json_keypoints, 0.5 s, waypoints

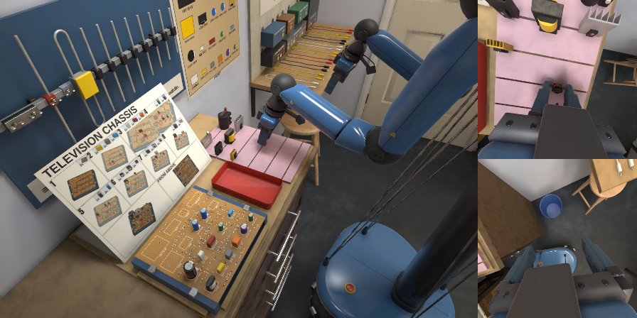R 456 -159 117, 30 0 -96, 0 -100 0, 94. L 529 198 48, 25 6 -97, 21 -98 0, 31. Base. Camera 64 842 707, 49 -53 -69, -76 -64 -4
{"right": {"points": [420.5, -159.5, 231.5, 455.7, -102.4, 116.9, 456.1, -216.4, 116.8]}, "left": {"points": [498.9, 191.7, 163.6, 534.5, 173.5, 47.7, 523.9, 223.2, 47.7]}, "base": [0.0, 0.0, 0.000]}

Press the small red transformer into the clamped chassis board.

{"right": {"points": [420.4, -159.4, 231.6, 455.7, -102.2, 116.9, 456.1, -216.2, 116.9]}, "left": {"points": [498.6, 192.5, 153.1, 534.5, 173.9, 37.3, 523.9, 223.6, 37.2]}}
